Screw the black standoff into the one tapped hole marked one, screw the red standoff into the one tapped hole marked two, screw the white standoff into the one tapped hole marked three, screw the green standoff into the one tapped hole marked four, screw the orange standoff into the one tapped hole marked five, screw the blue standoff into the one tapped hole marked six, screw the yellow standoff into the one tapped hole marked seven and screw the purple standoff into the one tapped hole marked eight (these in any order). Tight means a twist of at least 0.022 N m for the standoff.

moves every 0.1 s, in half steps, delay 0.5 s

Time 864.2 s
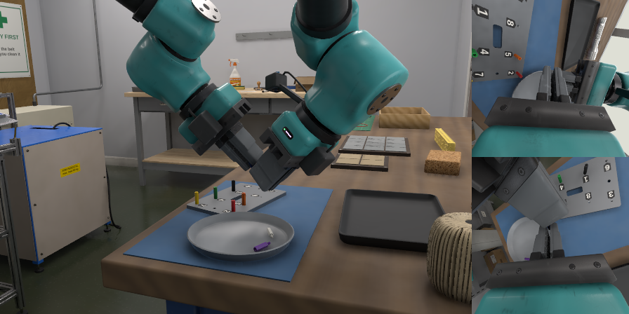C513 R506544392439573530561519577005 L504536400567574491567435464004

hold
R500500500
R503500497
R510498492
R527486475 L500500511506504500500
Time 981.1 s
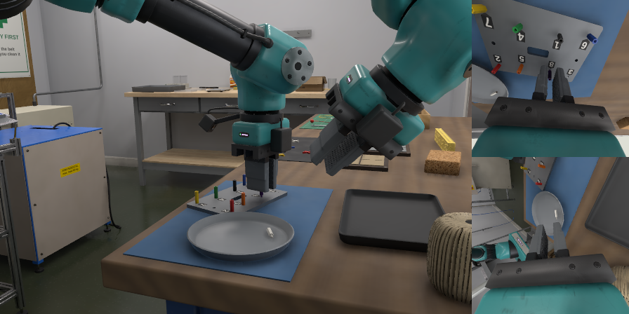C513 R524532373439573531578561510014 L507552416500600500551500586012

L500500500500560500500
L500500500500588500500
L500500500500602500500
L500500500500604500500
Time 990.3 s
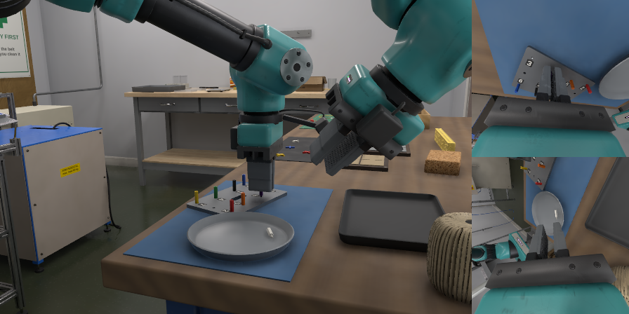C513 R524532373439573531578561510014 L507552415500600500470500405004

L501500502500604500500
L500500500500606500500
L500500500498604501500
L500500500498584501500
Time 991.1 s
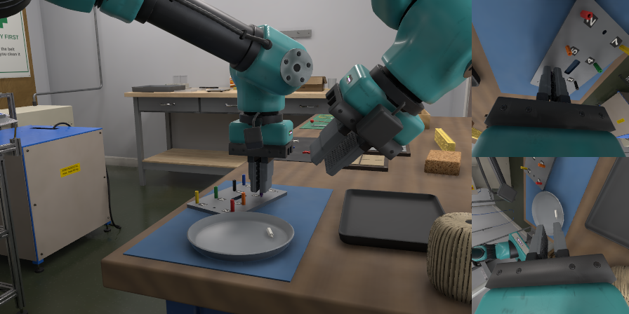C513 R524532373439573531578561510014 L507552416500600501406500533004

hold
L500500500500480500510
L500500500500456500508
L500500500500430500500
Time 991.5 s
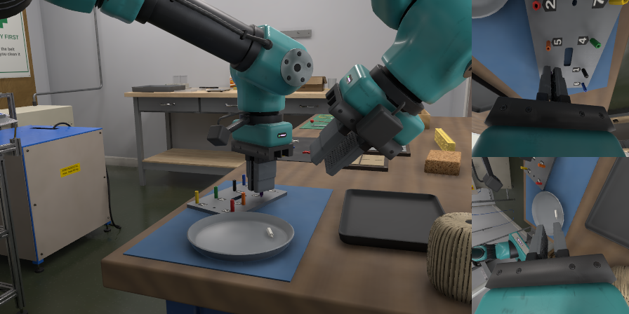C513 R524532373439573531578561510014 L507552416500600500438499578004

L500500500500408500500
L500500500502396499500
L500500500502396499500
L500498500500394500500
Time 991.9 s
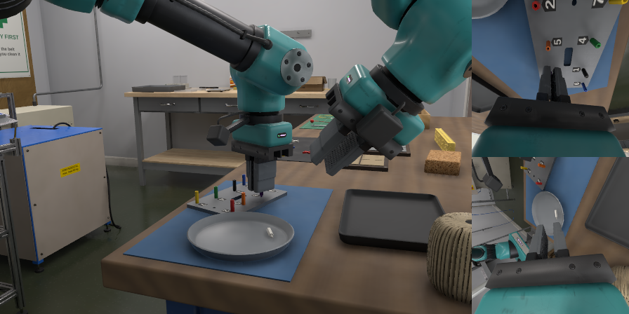C513 R524532373439573531578561510014 L507552416500600500435499576004

L500500500500394500500
L500500500500396500500
L500500500500394500500
L500500500500394500500
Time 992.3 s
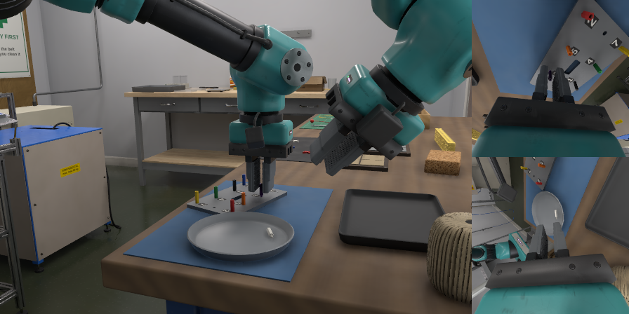C513 R524532373439573531578561510014 L507552416500600500402500522012

L500500500500396500500
L500500500500396500500
L500500500500394500500
L500500500501396502500
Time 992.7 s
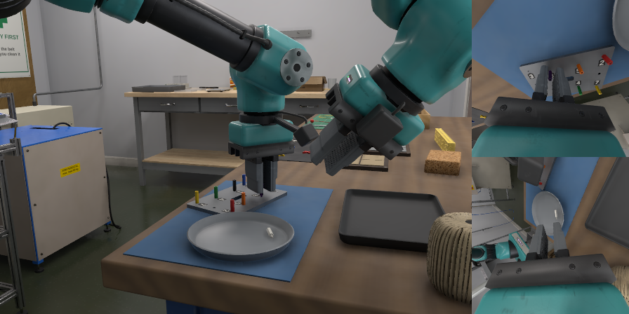C513 R524532373439573531578561510014 L507552416500600500416500446012

L500500500501398502500
L502500499502396499500
L500500500502394499500
L500500500500396500500
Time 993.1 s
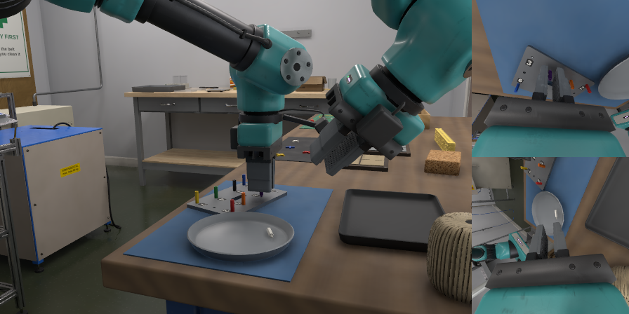C513 R524532373439573531578561510014 L507552416500600500471500404012

L500500500500394500500
L500500500500394500500
L500500500502394499500
L500500500502396499500
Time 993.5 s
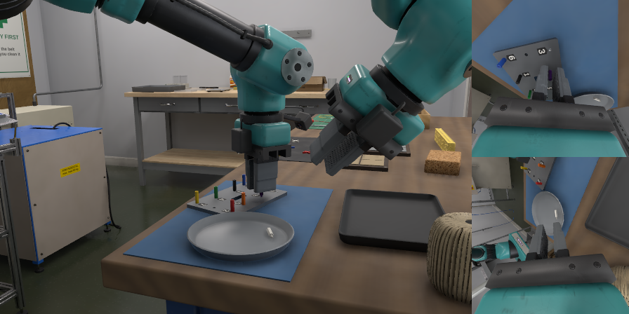C513 R524532373439573531578561510014 L507552416500600501557501418012

L500500500500396500500
L500500500500396500500
L500500500500396500500
L500500500502396499500
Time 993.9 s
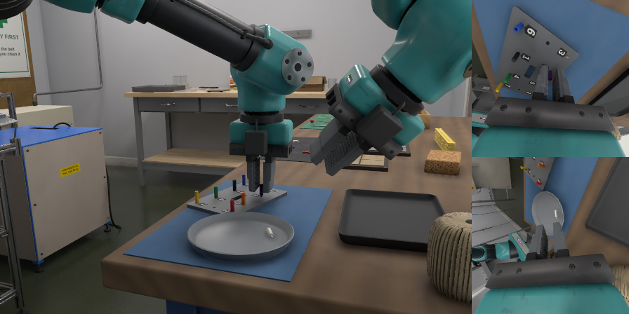C513 R524532373439573531578561510014 L507552416500600500599500483012

L500502500502396499500
L500500500500394500500
L500500500500414500500
L500500500500438500496
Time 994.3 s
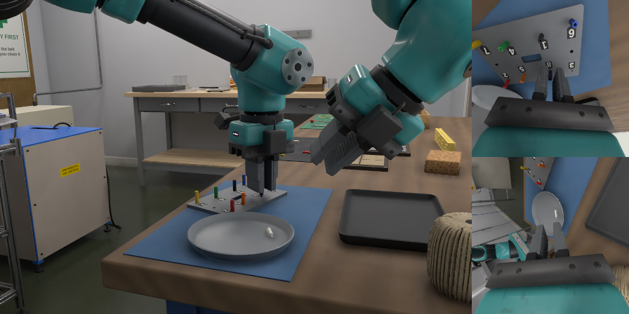C513 R524532373439573531578561510014 L507552416500600500581500559012

L500500500500478500500
L500500500500520500497
L500500500500558500500
L500500500500588500500
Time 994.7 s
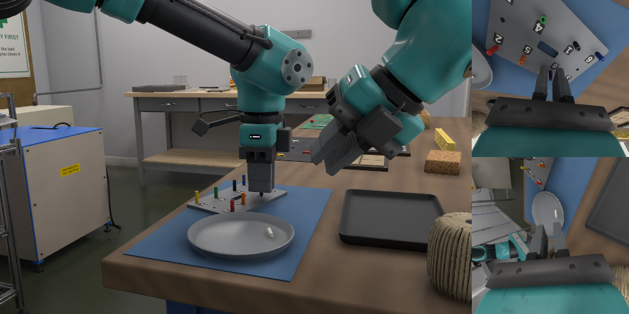C513 R524532373439573531578561510014 L507552416500600500524500597012

L500500500500602500500
L500500500500604500497
L500500500500604500500
L500500500498606501500
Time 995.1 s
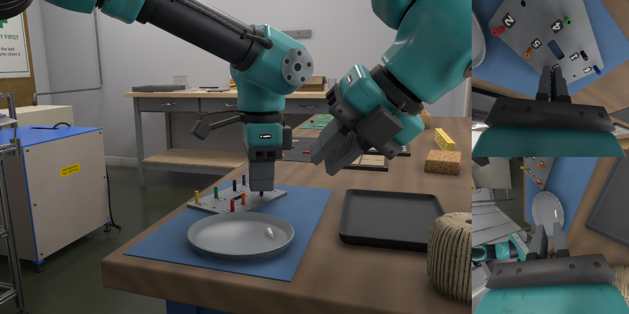C513 R524532373439573531578561510014 L507552416500600500492500600006

L500500500498604501504
L500500500500604500500
L500500500500604500500
L500500500498606501500
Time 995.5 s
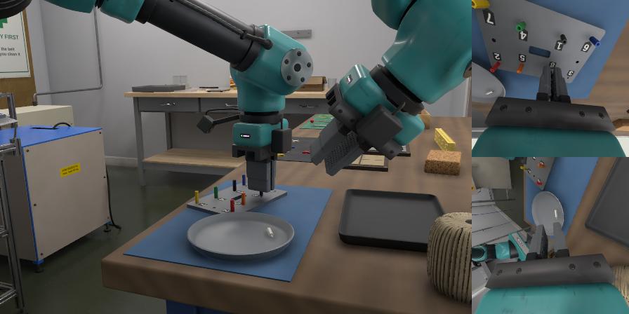C513 R524532373439573531578561510014 L507552416500600501563500578004

L500500500498606501500
L500500500500604500500
L500500500500606500500
L500500500500606500500
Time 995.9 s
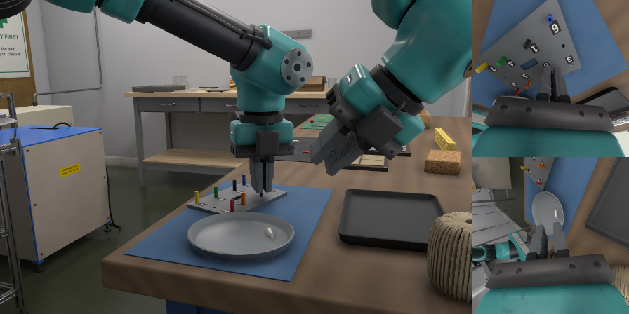C513 R524532373439573531578561510014 L507552416500600501600500510004

L500500500500606500500
L500500500498606501500
L500500500498604501500
L500500500500604500500
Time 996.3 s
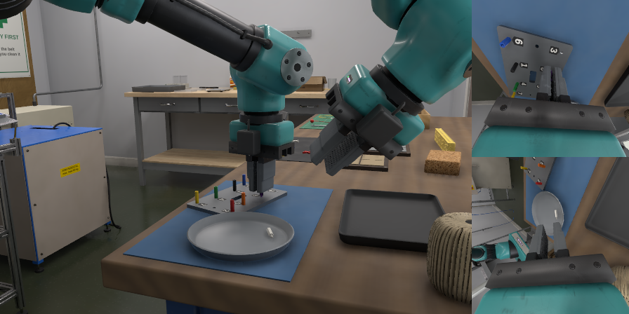C513 R524532373439573531578561510014 L507552416500600500582500443004

L500500500500604500500
L500500500500604500500
L500500500500604500500
L500500500500606500500
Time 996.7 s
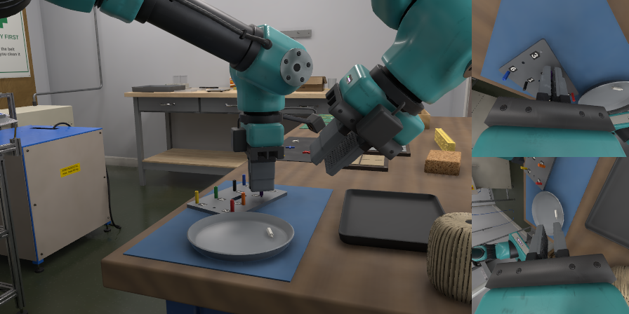C513 R524532373439573531578561510014 L507552416500600500506500400004

L500500500500604500500
L500500500500604500500
L500500500500606500500
L500500500500606500500
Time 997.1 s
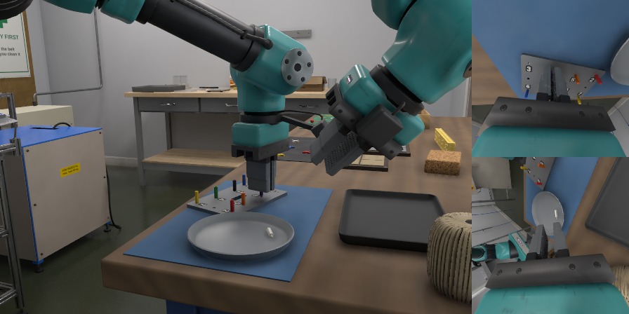C513 R524532373439573531578561510014 L507552416500600500434500425004

L500500500498604501500
L500500500498594501500
L500500500500572500500
L500500500500544500500
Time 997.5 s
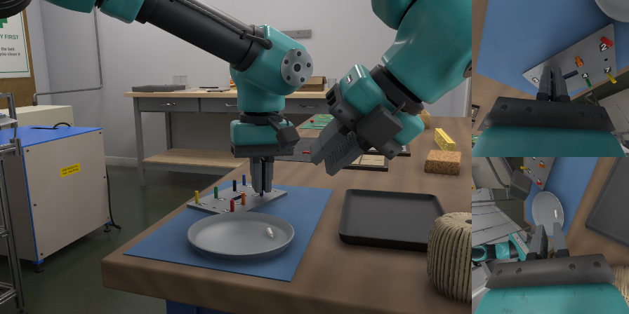C513 R524532373439573531578561510014 L507552416500600500400500495004

L500500500500520500500
hold
hold
L500500500500480500510
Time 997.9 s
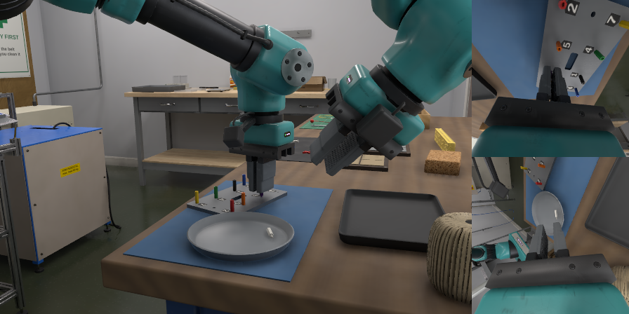C513 R524532373439573531578561510014 L507552416500600500425500566004

L500500500500456500508
L500500500500430500500
L500500500500406500500
L500500500500396500500
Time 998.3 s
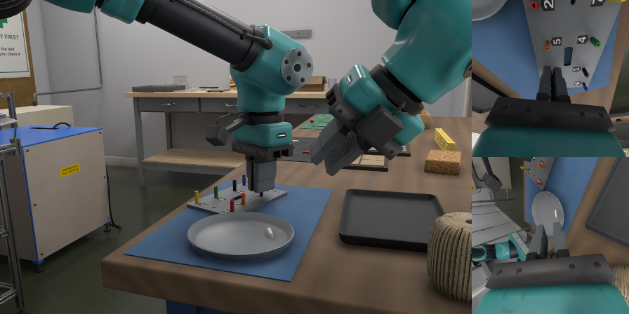C513 R524532373439573531578561510014 L507552416500600500440500580004

L500500500502396499500
L500500500502396499500
L500500500500396500500
L500500500500394500500
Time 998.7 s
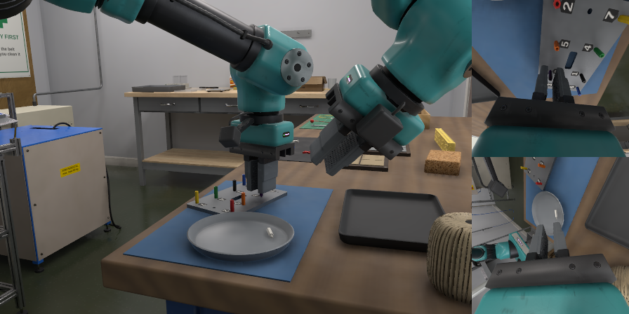C513 R524532373439573531578561510014 L507552416500600500418500557012

L500500500500394500500
L500500500500394500500
L500500500500394500500
L500500500500396500500
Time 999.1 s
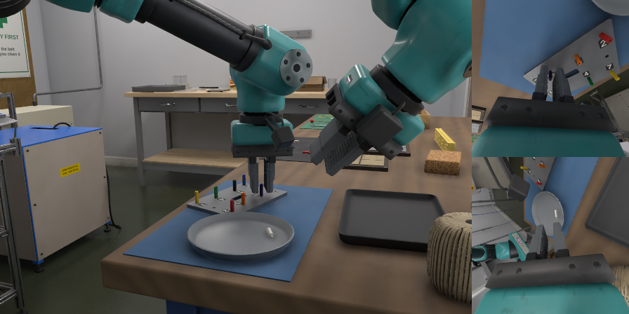C513 R524532373439573531578561510014 L507552416500600501400500492012

L500500500500394500500
L500500500500394500500
L500500500500394500500
L500500500500396500500
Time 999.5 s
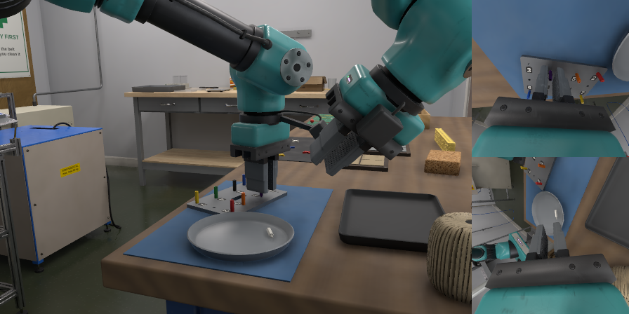C513 R524532373439573531578561510014 L507552416500600500444500417012

L500500500500394500500
L500500500501396502500
L500500500501394502500
L500500500502396499500
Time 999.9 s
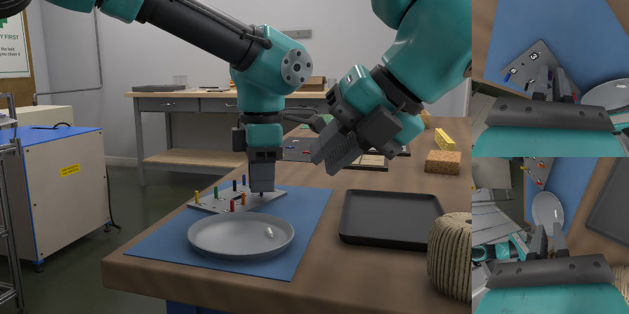C513 R524532373439573531578561510014 L507552416500600500520500402012

L500500500502394499500
L500500500500394500500
L500500500500396500500
L500500500502398499500
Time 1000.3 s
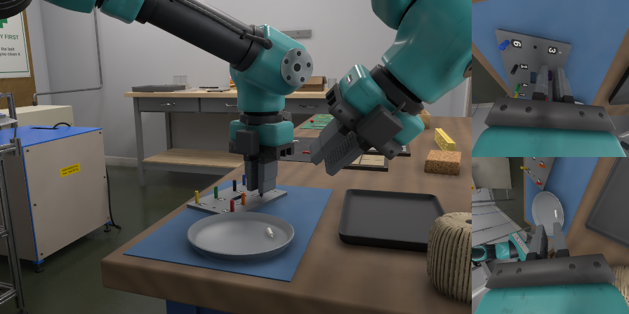C513 R524532373439573531578561510014 L507552416500600500585500447012

L500500500502396499500
L500500500500394500500
L500500500500394500500
L500500500502396499500
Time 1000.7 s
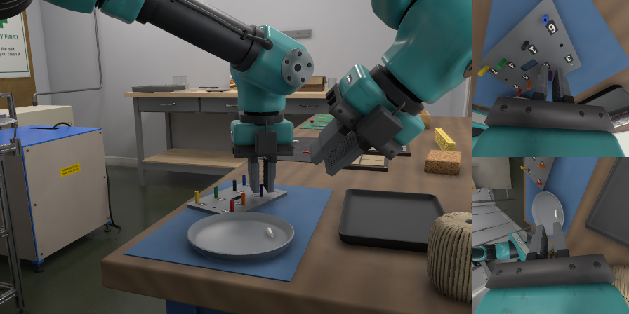C513 R524532373439573531578561510014 L507552416499600500597500523012

L500500500502412499500
L500500500500438500496
L500500500500478500500
L500500500500520500500
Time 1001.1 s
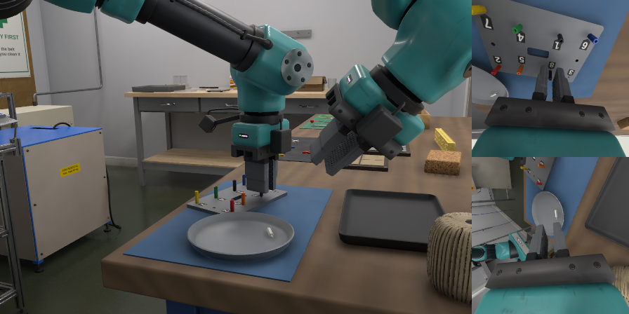C513 R524532373439573531578561510014 L507552416500600500560500580012

L500500500500558500497
L500500500500588500500
L500500500498602501500
L500500500498604501500
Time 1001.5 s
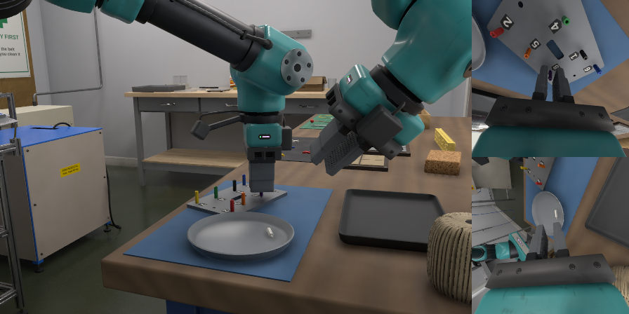C513 R524532373439573531578561510014 L507552416500600500490500600012

L500500500500604500500
L500500500500604500504
L500500500498604501500
L500500500498606501500
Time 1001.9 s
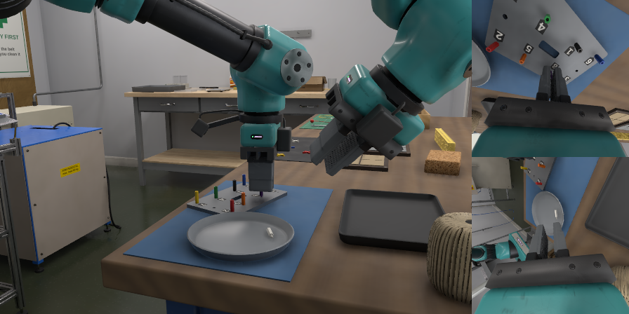C513 R524532373439573531578561510014 L507552416500600501529499596005

L500500500500604500500
L500500500500604500500
L500500500498604501500
L500500500498606501500
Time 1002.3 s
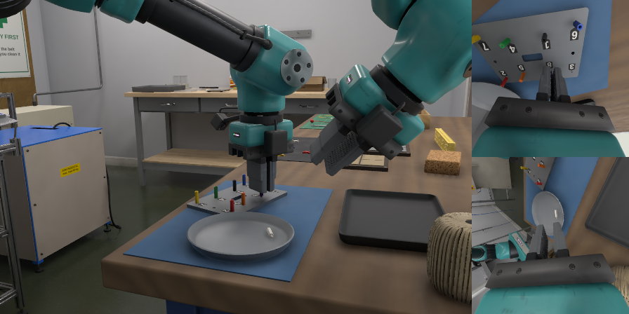C513 R524532373439573531578561510014 L507552416500600501588500547005

L500500500500604500500
L500500500500606500500
L500500500500604500500
L500500500500604500500
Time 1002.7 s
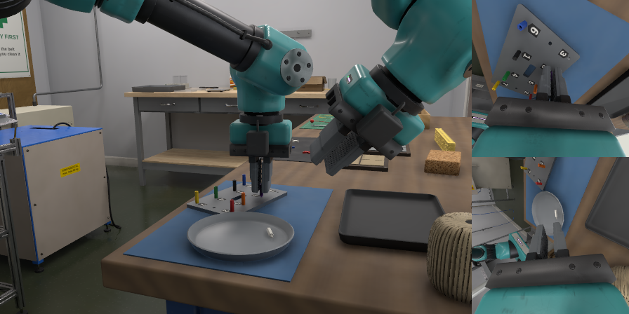C513 R524532373439573531578561510014 L507552416500600501598500480005

L500500500500606500500
L500500500500604500500
L500500500498604501500
L500500500498604501500
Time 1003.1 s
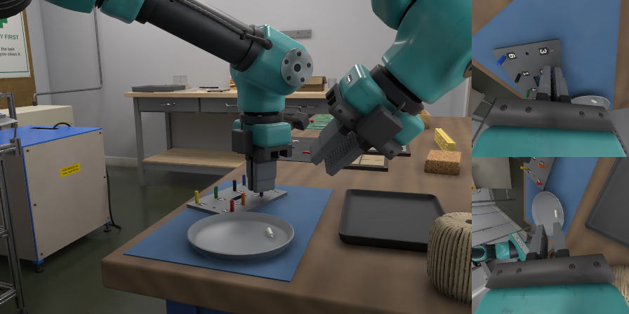C513 R524532373439573531578561510014 L507552415500600500544500410005

L500500500500604500500
L500500500500606500500
L500500500500606500500
L500500500500604500500
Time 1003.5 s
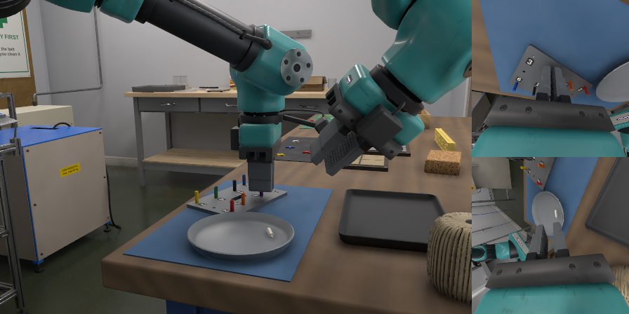C513 R524532373439573531578561510014 L507552415500600501467501406005

L500500500500604500500
L500500500500606500500
L500500500498606501500
L500500500498594501500
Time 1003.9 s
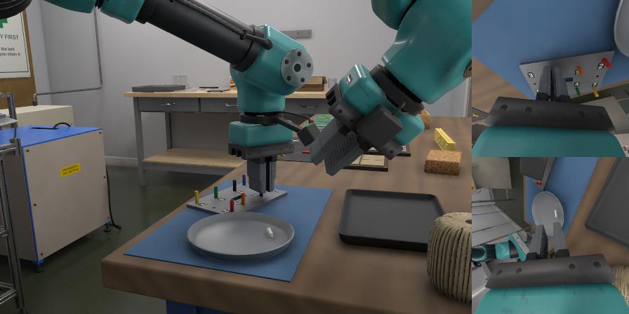C513 R524532373439573531578561510014 L507552415500600500414500448005

L500500500500568500500
L500500500499542498500
L500500500500520500500
hold
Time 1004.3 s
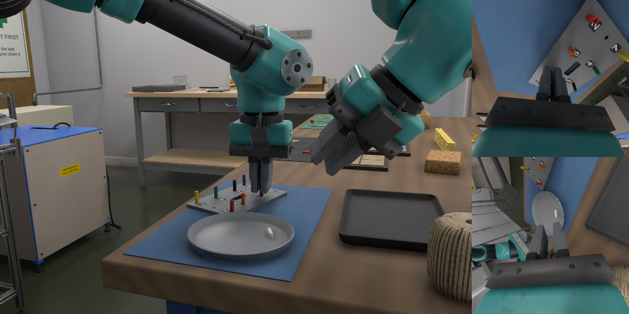C513 R524532373439573531578561510014 L507552415500600501403500525005

L500500500500500500500
hold
L500500500500490500510
L500500500500472500507
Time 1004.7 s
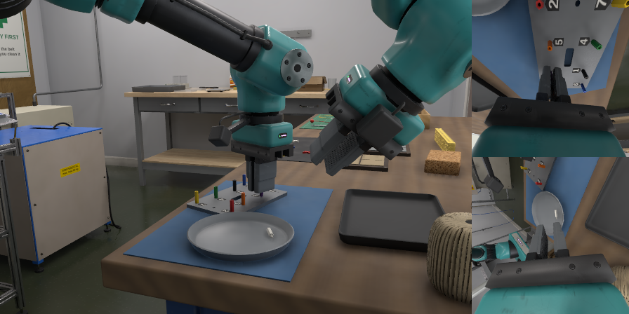C513 R524532373439573531578561510014 L507552415500600500438500578005

L500500500500448500500
L500500500500420500500
L500500500500404500500
L500500500502398499500
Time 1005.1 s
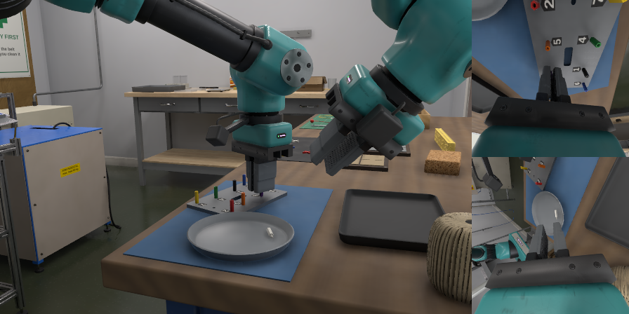C513 R524532373439573531578561510014 L507552415500600500440500580005

L500500500502394499500
L500500500500394500500
L500500500500394500500
L500500500500396500500
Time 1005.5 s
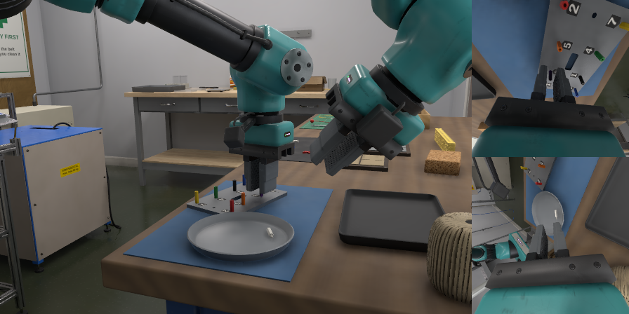C513 R524532373439573531578561510014 L507552415500600500414500551014

L500500500500396500500
L500500500500396500500
L500500500500396500500
L500500500500396500500
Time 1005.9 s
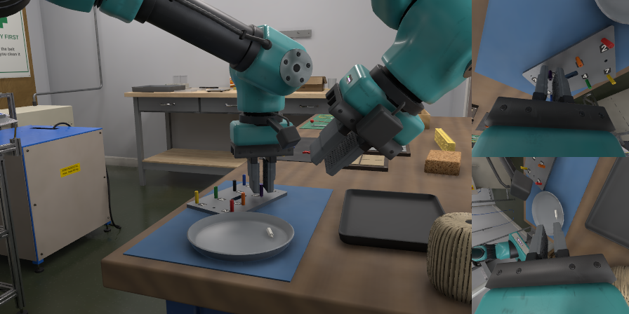C513 R524532373439573531578561510014 L507552415500600501401500484012

L500500500500396500500
L500500500500396500500
L500500500500394500500
L500500500501394502500
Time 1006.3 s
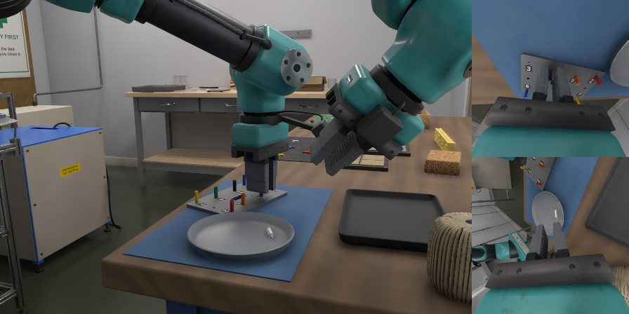C513 R524532373439573531578561510014 L507552415500600500451500413012

L500500500501396502500
L500500500502396499500
L500500500502394499500
L500500500500396500500
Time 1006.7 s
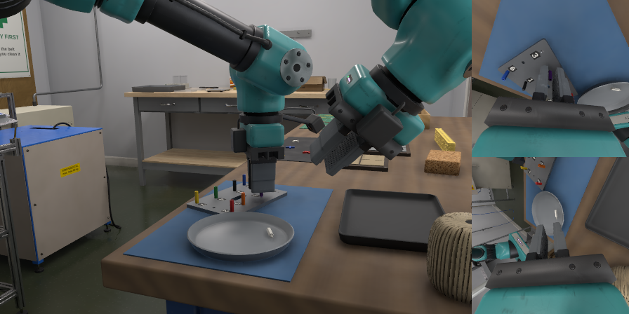C513 R524532373439573531578561510014 L507552415500600500518500402012

L500500500500396500500
L500500500500394500500
L500500500502396499500
L500502500502396499500
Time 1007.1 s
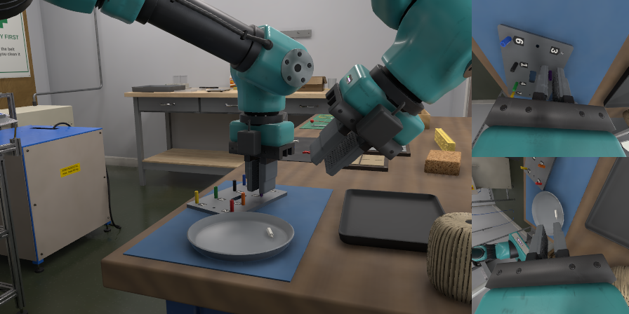C513 R524532373439573531578561510014 L507552415499600500583501445012

L500500500500394500500
L500500500500396500500
L500500500502396499500
L500500500502400499500
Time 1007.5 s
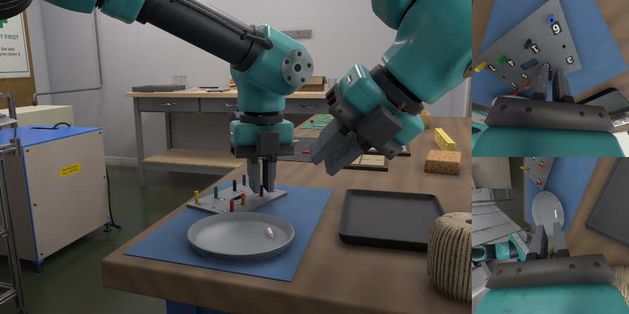C513 R524532373439573531578561510014 L507552415499600500598500521012

L500500500500422500500
L500500500500452500496
L500500500500496500500
L500500500500536500500
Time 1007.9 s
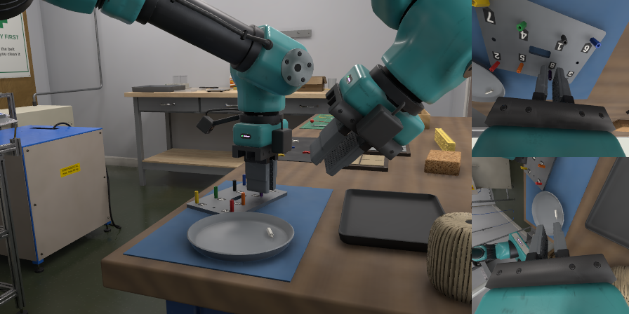C513 R524532373439573531578561510014 L507552416500600500545500589012

L500500500500572500497
L500500500500596500500
L500500500500604500500
L500500500498606501500
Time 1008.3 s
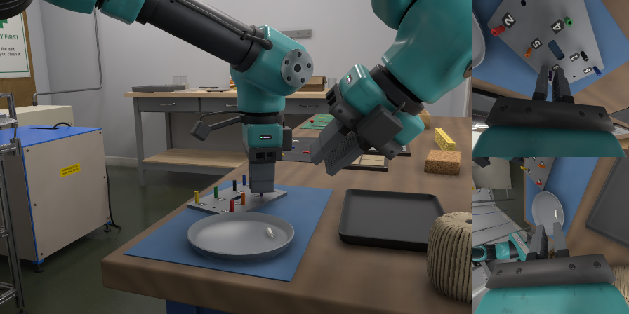C513 R524532373439573531578561510014 L507552415500600500491500600012

L500500500498604501500
L500500500500604500504
L500500500500604500500
L500500500498606501500
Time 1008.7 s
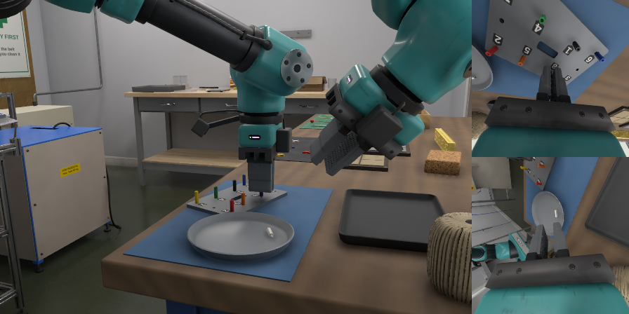C513 R524532373439573531578561510014 L507552415500600501535499594005

L500500500498604501500
L500500500500604500500
L500500500500606500500
L500500500500606500500
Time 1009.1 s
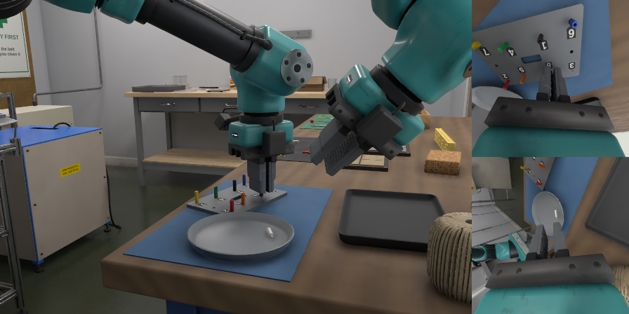C513 R524532373439573531578561510014 L507552415500600500587500549004

L500500500500604500500
L500500500498606501500
L501500502498604501500
L501500502500604500500
